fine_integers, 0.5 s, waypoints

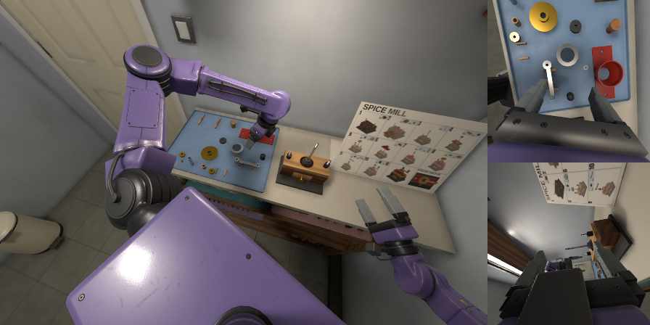R 490 -147 179, 67 74 0, 0 0 -100, 94. L 471 294 144, -3 32 -95, 99 10 1, 81. Base. Head 40 58. Camera 104 44 663, 41 34 -85, 64 -77 0
49013,-14695,17863,-14934,5749,-5695,9400,47127,29382,14379,-19352,-21439,-3216,8083,0,0,0,6961,10109

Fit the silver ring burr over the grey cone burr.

49004,-14673,17865,-14933,5757,-5699,9400,44989,37676,8703,-23000,-15635,-6089,8048,1,-1,5,6959,10109
